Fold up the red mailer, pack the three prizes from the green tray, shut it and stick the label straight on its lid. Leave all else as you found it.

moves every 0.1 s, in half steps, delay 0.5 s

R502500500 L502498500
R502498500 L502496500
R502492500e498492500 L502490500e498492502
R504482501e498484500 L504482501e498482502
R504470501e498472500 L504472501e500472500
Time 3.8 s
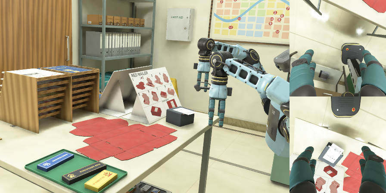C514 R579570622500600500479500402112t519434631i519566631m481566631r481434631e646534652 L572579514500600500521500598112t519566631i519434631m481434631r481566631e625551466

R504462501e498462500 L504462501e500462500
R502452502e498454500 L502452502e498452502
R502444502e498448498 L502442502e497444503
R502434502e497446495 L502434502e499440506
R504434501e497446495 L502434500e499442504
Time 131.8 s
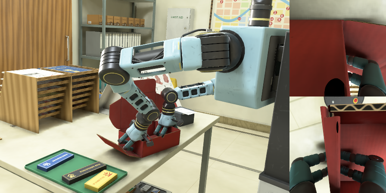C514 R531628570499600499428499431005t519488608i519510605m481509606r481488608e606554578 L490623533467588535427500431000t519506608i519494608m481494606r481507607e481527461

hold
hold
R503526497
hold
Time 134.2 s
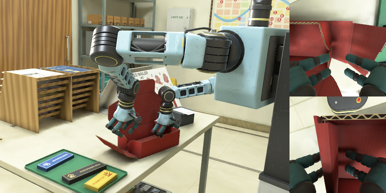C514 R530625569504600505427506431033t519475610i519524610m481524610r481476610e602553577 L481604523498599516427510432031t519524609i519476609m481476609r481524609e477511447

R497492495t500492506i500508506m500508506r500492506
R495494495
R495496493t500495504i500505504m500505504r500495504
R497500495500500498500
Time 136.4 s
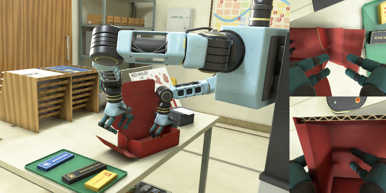C514 R528625566505600505428507431059t519462620i519537620m481537620r481462620e599553575 L478601520510599509428514432033t519525609i519475609m481476609r481525609e477511447

L485504486503500497500t500502502i500498502m500498502r500502502
Ri500505502 L456510459508498492500
Rm500505502 L431518433514498485500t500503503i500497503m500497503r500503503
Rm500505502 L416522419519498482500
L420526420519500480500t500505504i500495504m500495504r500505504e508524428
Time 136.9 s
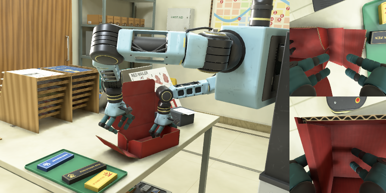C514 R528625566505600505428507431059t519462620i519537620m481537620r481462620e599553575 L478601520510599510428514432033t519525609i519475609m481476609r481525609e477511447

L428530430519500480500t500504503
Ri500505502m500506501 L443534444519500480500t500507505i500493505m500493505r500507505
L458540460519498482500
L477544476518498486500t500504503i500495503m500495503r500505503
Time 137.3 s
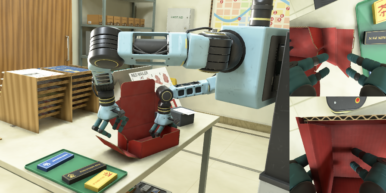C514 R528625567504600505428507431060t519462620i519538620m481538621r481462620e599553575 L472603513515598514429521432038t519527612i519473612m481473612r481527612e477513441

Ri500505502m500506501 L495548495513500489500
L512542511510500492500t500501501r500502502
L521528523506500493500i500499501m500499501r500501501
Rm500507501 L528508529505500495500
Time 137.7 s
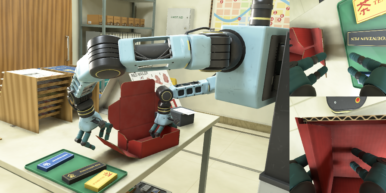C514 R528625566505600505428507431059t519462620i519538620m481538621r481462620e599553575 L459608501528592526433539436052t519534617i519467617m481467617r481534617e478519431

Ri500506502 L530488529505500495500
L532474530505500495500
L534466532505500495500
L537464535506500493500m500499500e498484498
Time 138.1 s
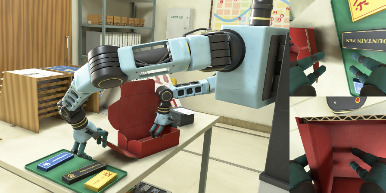C514 R528625566505600505428507431059t519462620i519538620m481538621r481462620e599553575 L460615502534588532436547439056t519536619i519464618m481464618r481537619e479525432

L541464538506500493500e498484500
L542466538506500493500e497486503
L544470541505500495500e496490509
L545474543505500495500i500499500
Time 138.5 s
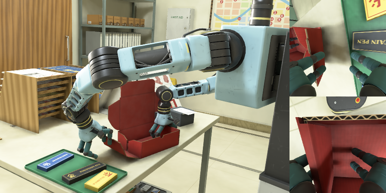C514 R528625567505600505428507431060t519462620i519538620m481538620r481462620e599553575 L465612507536586535438551440056t519536619i519464619m481464619r481537619e479524432

L547480546505500495500
L548486548505500495500
L550492548505500495500
L552500549506500493500
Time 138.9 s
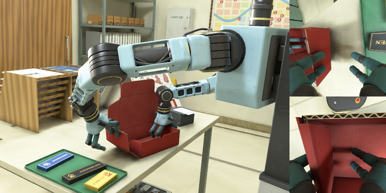C514 R528625567505600505428507431060t519462620i519538620m481538620r481462620e599553575 L471607513539584538440555442056t519536619i519464619m481463619r481537619e478522433

L552506549508500492500
L550514548509500490500i500500501e500516535
L549520546511500488500e503526533
L544530543e504524536
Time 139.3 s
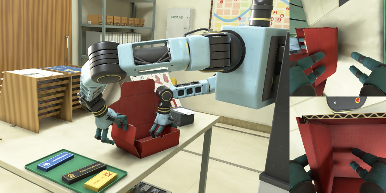C514 R528625567505600505428507431060t519462620i519538620m481538620r481462620e599553575 L479604521541582540441558443057t519536619i519463619m481463619r481537619e478522435

L535540535500500502500
L523550524494500509500t500492494i500507494m500508494r500492494
L515556514494500507500i500507494
L507550506495500505500t500494494i500507494
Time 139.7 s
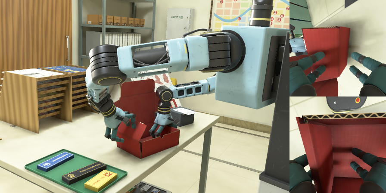C514 R528625567505600505428507431060t519462620i519538620m481538620r481462620e599553575 L487605528545578543444563446057t519536619i519463619m481463619r481537619e478524439

L502538500494500507500t500498498i500498501m500499501r500496496
L500524500491500510500t500498500i500505499m500505499r500496499
L502516500489500514500r500497501
L502512500486500515500t500497499i500508496m500508496r500495499
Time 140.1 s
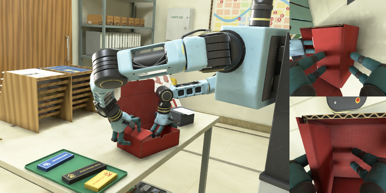C514 R528625567505600505428507431060t519462620i519538620m481539620r481462620e599553575 L492612533545578543444563446046t519530615i519468616m481468615r481531615e479528447

L502510500486500515500t500497498i500505497m500505497
L502510500484500515500i500503498m500503498
Rm500505501 L502510500484500515500
L500510500484500515500i500501500m500501500
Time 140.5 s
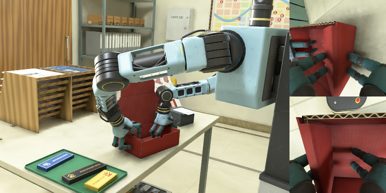C514 R528625567505600505428507431060t519462620i519538620m481539620r481462620e599553575 L493617533542582540441558444040t519527613i519471614m481472614r481526612e479529450

L500510500484500517500i500502500m500502500
L498508500484500517500
L498508500483500519500t500497498i500505497m500505497r500497497
L497508497481500518500t500497497i500505496m500505496r500496496e507488532
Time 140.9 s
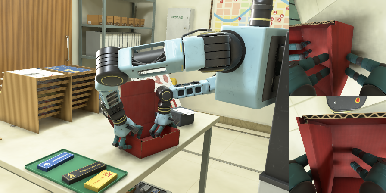C514 R528625567505600505428507431060t519462620i519538620m481539620r481462620e599553575 L492619533534588533437548439033t519525611i519475611m481475611r481524611e479525454

L497508497481500518500t500495496i500506495m500506495r500494495e508492528
L497506497482500516500t500494497i500507496m500507496r500492496e508494527
Rm500504501 L497504497484500517500t500494498i500507496m500507496
L497502497486500515500i500507497m500507497r500493497e507500524
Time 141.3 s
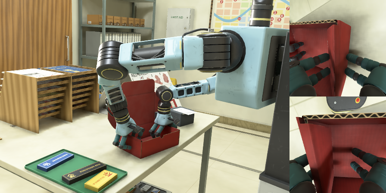C514 R528625567505600505428507431060t519462620i519538620m481539620r481462620e599553575 L492620533526593525433536435031t519524610i519477611m481477611r481523610e479522459

L497500497486500515500t500496499m500507497r500493497
L495498497486500515500i500506497m500507497e506504518
L495498495487500513500t500496498i500506497r500493496
L495498495487500513500i500507496m500507496r500493495
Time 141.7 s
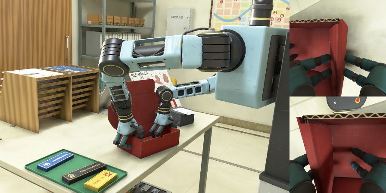C514 R528625567505600505428507431060t519462620i519538620m481539620r481462620e599553575 L492622532517597515430523432020t519518607i519482607m481482607r481518607e481521464

Rm500503501 L495498495489500514500t500496497i500507496m500507496r500492495
L495498497489500512500t500495497i500507496m500508496
L497498497i500508496m500508496r500491494
Ri500503502 Lt500495497i500508495m500508495r500491493
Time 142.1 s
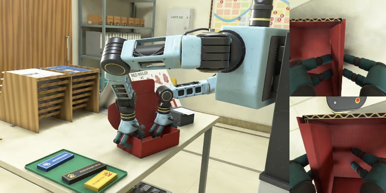C514 R528625567505600505428507431060t519462620i519539620m481539620r481462620e599553575 L491622532509599509429513431017t519517607i519483607m481483607r481517608e481520466

Ri500503503m500501501 Li500508495m500509494
Lt500495496
Ri500503503 Li500509494r500491492
Lm500510493r500490492
